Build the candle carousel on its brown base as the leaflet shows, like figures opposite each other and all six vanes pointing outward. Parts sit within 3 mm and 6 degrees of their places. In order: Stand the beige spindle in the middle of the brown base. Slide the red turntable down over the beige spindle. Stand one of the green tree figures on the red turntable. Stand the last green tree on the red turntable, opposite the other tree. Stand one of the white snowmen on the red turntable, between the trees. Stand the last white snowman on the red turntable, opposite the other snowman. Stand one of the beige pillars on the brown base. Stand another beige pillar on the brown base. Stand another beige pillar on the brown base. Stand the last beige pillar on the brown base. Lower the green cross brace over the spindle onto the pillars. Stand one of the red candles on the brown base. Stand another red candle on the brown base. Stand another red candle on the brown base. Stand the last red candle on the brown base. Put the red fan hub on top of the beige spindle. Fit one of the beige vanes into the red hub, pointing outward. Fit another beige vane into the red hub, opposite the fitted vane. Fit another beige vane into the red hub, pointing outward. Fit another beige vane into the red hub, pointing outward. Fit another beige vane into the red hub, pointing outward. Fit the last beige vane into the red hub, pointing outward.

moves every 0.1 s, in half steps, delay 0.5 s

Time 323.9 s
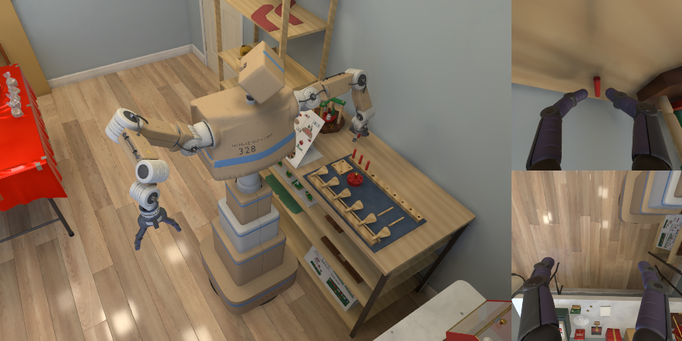C546 R420767429500600500586500551126t500426646i500574647e398686478 L654842659526580554410500544026t500521646i500479647e619733629

L506518518
L504514514i500497501
L502510508
L500508506
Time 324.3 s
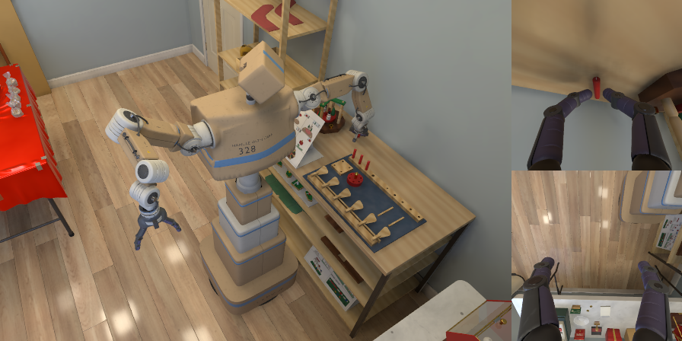C546 R420767429500600500586500551126t500426646i500574647e398686478 L655845662526580554410500544014t500517645i500486645e620735628

hold
L498500502
hold
L498500500502500500500
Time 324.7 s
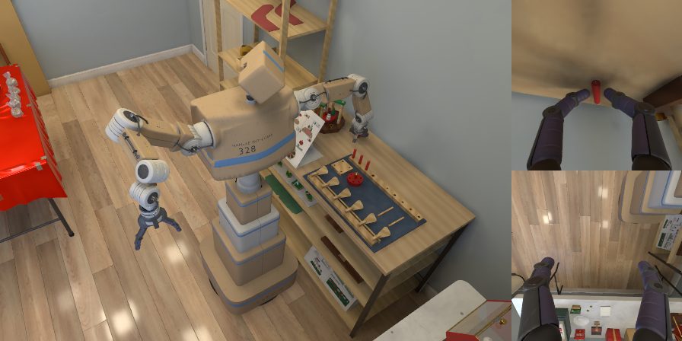C546 R420767429500600500586500551126t500426646i500574647e398686478 L657849666526580554410500543021t500519646i500482647e621739625

hold
L498500500500500500500
hold
Lt500501501
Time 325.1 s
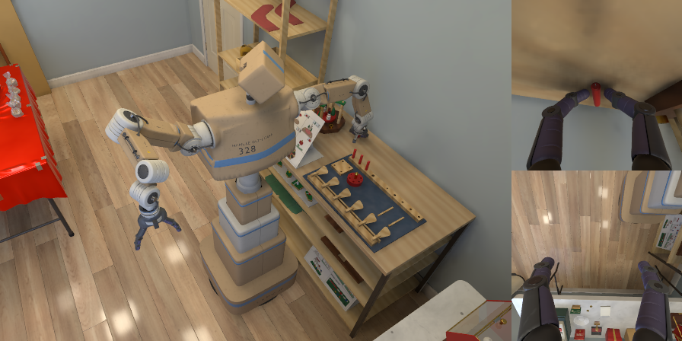C546 R420767429500600500586500551126t500426646i500574647e398686478 L657850666526580554410500544021t500519646i500481646e622741624

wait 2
Lt500495500i500504500
hold
Lt500495500i500505500
Lt500495500i500505500
Lt500495500i500505500
Lt500494500i500505500
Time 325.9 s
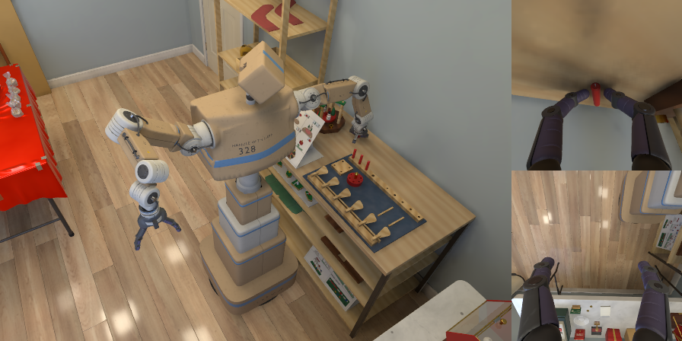C546 R420768429500600500586500551126t500426646i500574647e398686478 L657850666526580555410500543021t500519646i500481646e622741624

Lt500497498i500504498
Lt500494497i500509496
Lt500493496i500510495
L500502498
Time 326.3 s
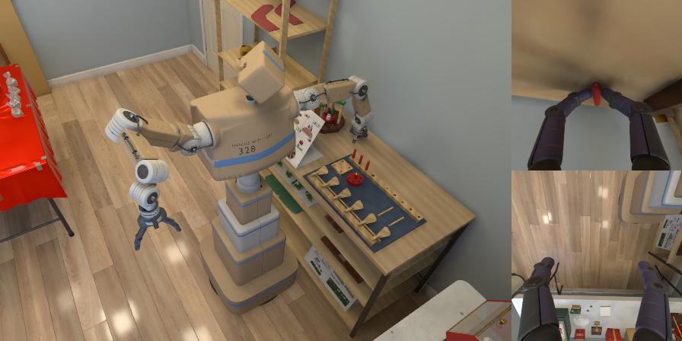C546 R420768429500600500586500551126t500426646i500574647e398686478 L657850666526580555410499543012t500514646i500486647e622741624

hold
Li500509497
hold
hold
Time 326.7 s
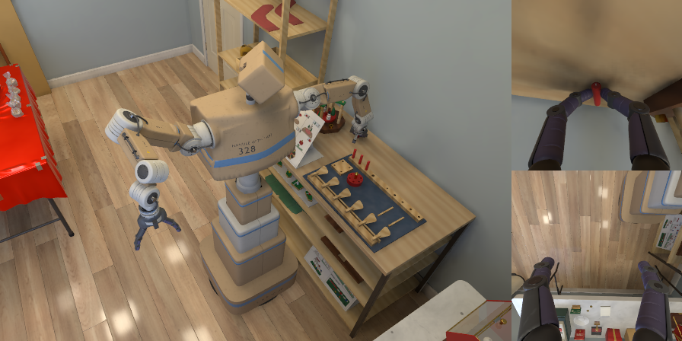C546 R420768429500600500586500551126t500426646i500574647e398686478 L657850666526580555410499543009t500513646i500487647e622741624

L500498498
L500494498
L500490500
L498486502t500495499i500507498
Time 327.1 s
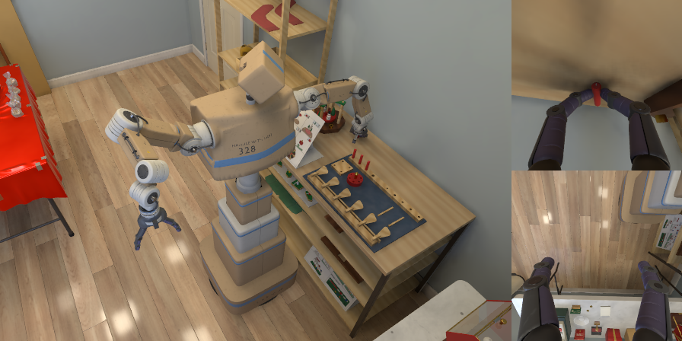C546 R420768429500600500586500551126t500426646i500574647e398686478 L657850666526579555410499543008t500513646i500488646e622741624

L498488502t500496499i500505498
L498490502
hold
hold
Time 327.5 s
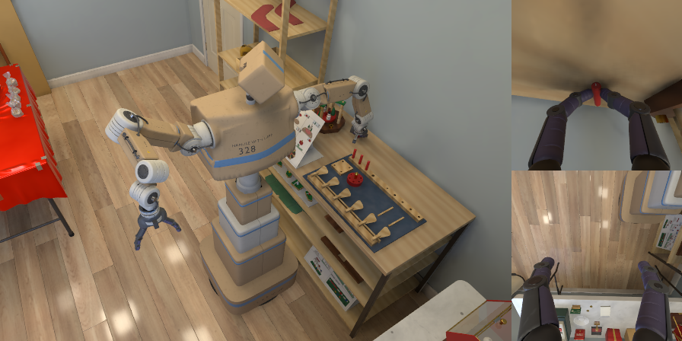C546 R420768429500600500586500551126t500426646i500574647e398686478 L657850666526580554410500544008t500513646i500488646e622741624

hold
hold
hold
L498492500
